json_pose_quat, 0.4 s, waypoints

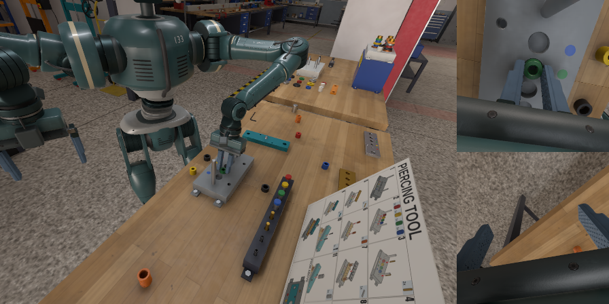R 340 -344 206, -1 -1 -100, -1 100 -1, 110. L 382 90 46, 10 -18 -98, -87 -50 0, 23. Base. Camera 853 -228 549, -65 46 -61, 54 84 6
{"right": {"position": [0.340, -0.344, 0.206], "rotation": [0.003, 0.004, -1.000, 0.003], "gripper": 0.110}, "left": {"position": [0.382, 0.090, 0.046], "rotation": [0.051, 0.861, -0.499, 0.088], "gripper": 0.023}, "base": [0.000, 0.000, 0.000]}

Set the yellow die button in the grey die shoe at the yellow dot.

{"left": {"position": [0.381, 0.090, 0.049], "rotation": [0.050, 0.859, -0.503, 0.086], "gripper": 0.033}}
